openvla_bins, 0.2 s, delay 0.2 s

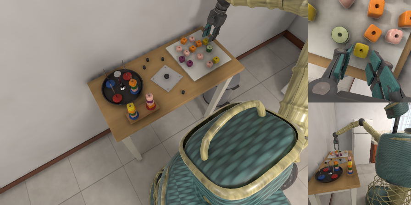R 325 -394 1116, -12 55 83, -58 -72 40, 40. Base. Camera 905, -6 -44 -90

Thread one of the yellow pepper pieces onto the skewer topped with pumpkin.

128 130 132 128 128 128 90 128 128 128
